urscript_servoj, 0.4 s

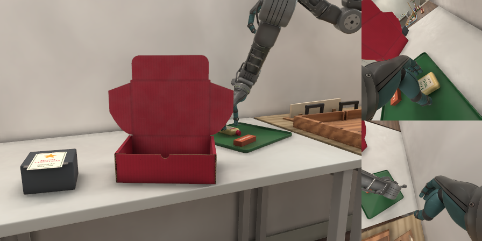R joints 6 13 -36 129 7 -105 21, 358 -61 1211, -24 -9 -97, 91 33 -26, 40, tips 15 19 124, 21 74 125, 4 75 125, -12 75 122. L joints 18 4 -62 47 -7 -81 138, 382 153 839, 0 0 -100, -18 -98 0, 76, tips 15 -1 124, 21 -92 126, 4 -92 125, -12 -93 121. Torso joints 690. Base. Camera -302 1226 1145, 64 -74 -22, -76 -66 -1
servoj([0.0982, 0.2222, -0.6249, 2.2588, 0.1255, -1.8328, 0.3696]) # right
rq_move(149) # right
set_thumb([0.015, 0.019, 0.124]) # right
set_index([0.021, 0.074, 0.125]) # right
set_middle([0.004, 0.075, 0.125]) # right
set_ring([-0.012, 0.075, 0.122]) # right
servoj([0.3205, 0.0706, -1.0789, 0.8271, -0.1193, -1.4068, 2.4112]) # left
rq_move(54) # left
set_thumb([0.015, -0.001, 0.124]) # left
set_index([0.021, -0.092, 0.126]) # left
set_middle([0.004, -0.092, 0.125]) # left
set_ring([-0.012, -0.093, 0.121]) # left
set_torso([0.690])
set_base([0.000, 0.000, 0.0000])

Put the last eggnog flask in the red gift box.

rq_move(148) # right
set_thumb([0.015, 0.018, 0.124]) # right
servoj([0.3419, 0.0110, -1.0795, 0.6803, -0.1298, -1.3234, 2.4297]) # left
rq_move(53) # left
set_index([0.021, -0.092, 0.125]) # left
